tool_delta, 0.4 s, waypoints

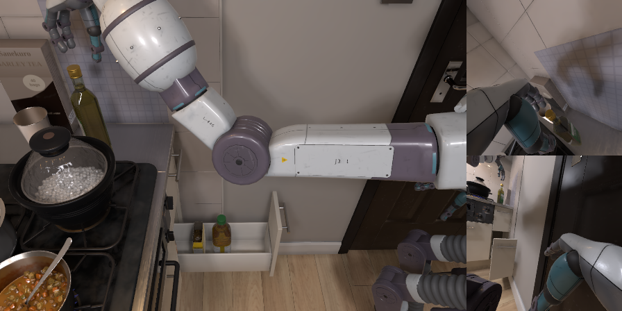R 771 1017 833, -62 78 -3, -62 -47 63, 119, tips 21 -14 152, 30 130 154, 6 130 154. L -350 377 759, -7 100 4, 87 8 -49, 68, tips 21 -14 153, 30 -102 154, 6 -103 154. Camera 1396, 1 69 73, 100 -1 0

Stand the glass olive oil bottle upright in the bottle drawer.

R500500501501499501500t500500500i500500500m500500500 L498459538500500500485t500491500i500509500m500507500
